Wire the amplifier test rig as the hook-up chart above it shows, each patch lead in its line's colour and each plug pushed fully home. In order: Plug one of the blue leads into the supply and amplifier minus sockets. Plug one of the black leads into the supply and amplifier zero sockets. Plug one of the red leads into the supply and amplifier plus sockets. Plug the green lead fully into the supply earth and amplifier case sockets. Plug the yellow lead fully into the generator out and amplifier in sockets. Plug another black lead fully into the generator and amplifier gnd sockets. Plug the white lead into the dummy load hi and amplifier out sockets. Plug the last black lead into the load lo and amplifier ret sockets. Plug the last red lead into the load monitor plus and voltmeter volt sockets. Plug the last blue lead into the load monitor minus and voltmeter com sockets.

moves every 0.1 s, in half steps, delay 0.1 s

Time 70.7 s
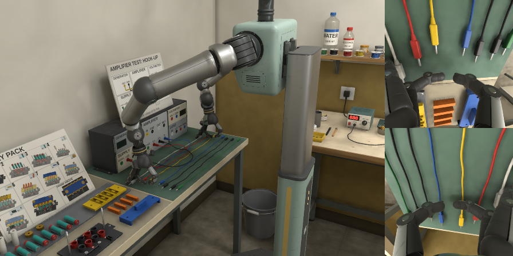C521 R521698724516598490416519551014t500484629i523600631m500515631r477601630e567584747 L441697595517598490584481449013t500517629i523397629m500485631r477400632e456581550

R529464495505500502500i500502498r500501499 L532462500499500507500r500498498
R557470491512500505500 L564472499498500513500
R577488486517500506500r500501499e551486517 L583488497497500520500e505498476
R585506484525500507500i500503497r500502498 L593504498498502524500e507512492
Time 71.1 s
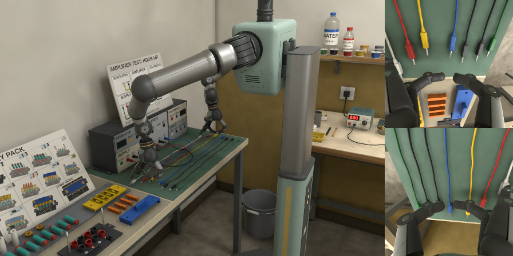C521 R532693723513599498416512553014t500484629i523600632m500515631r477600632e576580751 L453693595507599488585488449013t500517629i523397629m500485631r477398629e457579544

R583514485527498508500 L591512499496502525500e506522506
R579514485525498507500r500503497 L587514499496500525500e506532522
R568510487522500506500 L575510499497500523500e503532530
R559508490519500505500 L565508498497502520500
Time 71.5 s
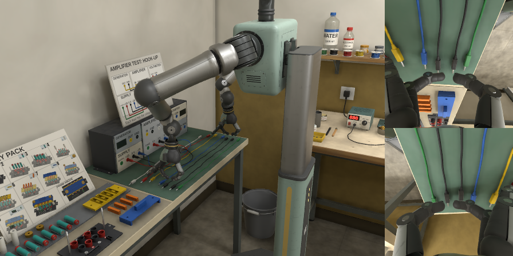C521 R549696720508598517415498553014t500484629i523600631m500515631r477600632e584582752 L471695595489598485586502449013t500517629i523398629m500485631r477398629e458585547

R545506491515500506500 L549506498497502515500
R531504494509500504500 L536504498499500510500
R519502496 L520502498
hold
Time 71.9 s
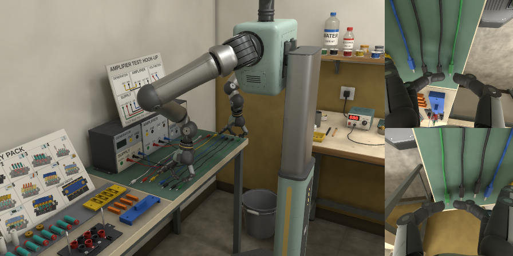C521 R556697720505597524415491553014t500484629i523600631m500515631r477600632e588584752 L479696595481597484585509448013t500517629i523398629m500485631r477398629e459590552

hold
hold
hold
R500510500504500502500 L501510497
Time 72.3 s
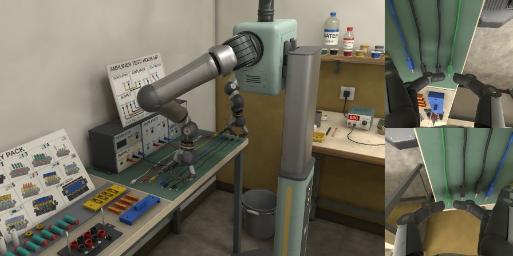C521 R556697720505597524415492553014t500484629i523600631m500515631r477600632e588584752 L478697595481597484585508448013t500517629i523398629m500485631r477398629e459590552

R501522502506500506500 L498524497499502503500
R504528502506500506500 L498530497
R501528502503502505500 L501530497
R500522500502502503500 L501524497
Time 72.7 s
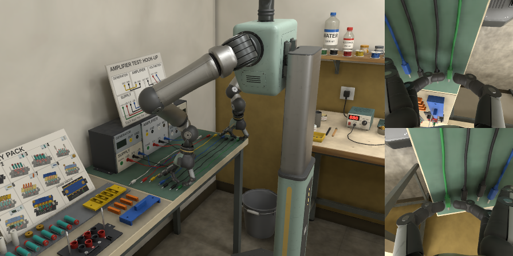C521 R556703720502596528416487553014t500484629i523600631m500515631r477600632e588587751 L478703594480597484585509448013t500517629i523398629m500485631r477398629e460593553

R500514500501500502500 L501516497
hold
L500502500
R502506499m500502502 L500502500
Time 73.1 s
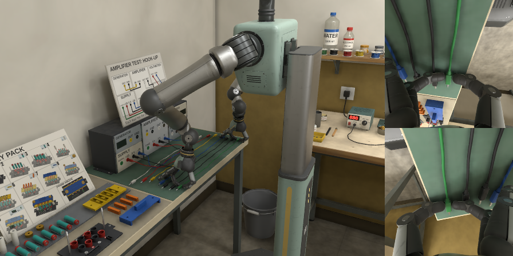C521 R556704721501596528416485553012t500484628i523600631m500514629r477600632e589587750 L478704594480597484585509447013t500516628i523398629m500485630r477398629e461594553

Rt500501501i500502498m500501502r500503497 Lt500500501m500501500
Rt500504501m500497502 Lt500496501m500505500
hold
Rt500504500i500503497m500497501 Lm500505500
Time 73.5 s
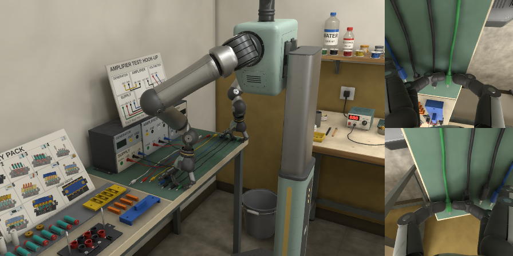C521 R556704720501596528416485553008t500487629i523599632m500512630r477599632e589587750 L478704594480597484585509447008t500513628i523398629m500488631r477398629e461594553

Rt500500499i500503497m500500499r500503497 Lt500501501m500502499
R500506500t500501499i500501499m500497498r500501499 Lt500499499i500501501m500505497r500502502
Rt500503498i500497502m500494497r500497502 Lt500497498i500504504m500508495r500506505
Ri500495504r500495504 Lt500496498i500508507m500509495
Ri500494504r500494504 Lr500506505
